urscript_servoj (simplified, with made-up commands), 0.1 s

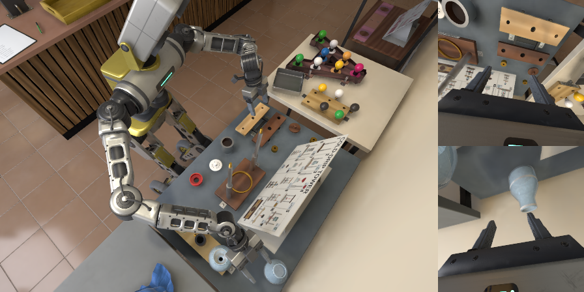R joints 83 50 -97 71 45 -45 64, 673 -410 863, 72 -26 -64, 33 94 0, 67. L joints 61 42 -49 121 64 -106 49, 438 160 923, 33 -8 -94, 23 97 0, 80. Torso joints 336. Base. Camera 586 -487 1729, -23 43 -87, 90 44 -2
right: servoj([1.4496, 0.8759, -1.6897, 1.2371, 0.7783, -0.7793, 1.1229])
right: rq_move(100)
left: servoj([1.0667, 0.7290, -0.8633, 2.1099, 1.1130, -1.8436, 0.8631])
left: rq_move(69)
set_torso([0.336])
set_base([0.000, 0.000, 0.0000])

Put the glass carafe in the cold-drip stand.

right: servoj([1.4553, 0.8800, -1.6889, 1.2303, 0.8098, -0.7518, 1.0703])
